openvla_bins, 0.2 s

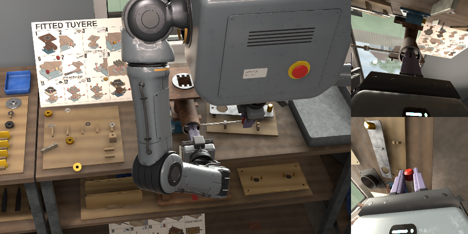R 232 10 1669, -8 49 87, 14 87 -47, 24. L 54 42 1633, -16 -64 75, -99 8 -14, 3. Base. Camera 2075, 4 -72 -69

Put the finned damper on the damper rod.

127 128 128 128 128 128 3 128 129 127 128 128 128 0 128 128 128
